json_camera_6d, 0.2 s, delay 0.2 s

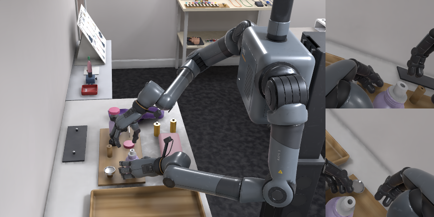R -142 128 1482, -4 85 52, -94 14 -30, 46, tips 16 15 124, 26 78 125, 6 78 125, -13 40 64. L -115 209 1460, -37 5 93, 90 -20 38, 68, tips 17 -4 123, 27 -89 125, 6 -89 125, -16 -89 121. Base. Camera 1002, 2 -86 -51
{"right": {"position": [-0.142, 0.128, 1.482], "rotation": [0.332, 0.501, -0.800, -0.943, 0.144, -0.301], "gripper": 0.046, "thumb": [0.016, 0.015, 0.124], "index": [0.026, 0.078, 0.125], "middle": [0.006, 0.078, 0.125], "ring": [-0.013, 0.040, 0.064]}, "left": {"position": [-0.115, 0.209, 1.460], "rotation": [-0.208, -0.978, -0.028, 0.904, -0.203, 0.377], "gripper": 0.068, "thumb": [0.017, -0.004, 0.123], "index": [0.027, -0.089, 0.125], "middle": [0.006, -0.089, 0.125], "ring": [-0.016, -0.089, 0.121]}, "base": [0.000, 0.000, 0.000]}

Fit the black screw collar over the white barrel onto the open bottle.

{"right": {"position": [-0.196, 0.102, 1.579], "rotation": [0.295, 0.505, -0.811, -0.955, 0.131, -0.266], "gripper": 0.052, "thumb": [0.016, 0.012, 0.124], "index": [0.027, 0.081, 0.125], "middle": [0.006, 0.081, 0.125], "ring": [-0.013, 0.040, 0.066]}, "left": {"position": [-0.119, 0.214, 1.474], "rotation": [-0.210, -0.977, -0.027, 0.902, -0.204, 0.379], "gripper": 0.068, "thumb": [0.017, -0.004, 0.123], "index": [0.027, -0.089, 0.124], "middle": [0.006, -0.089, 0.125], "ring": [-0.016, -0.089, 0.121]}, "base": [0.000, 0.000, 0.000]}
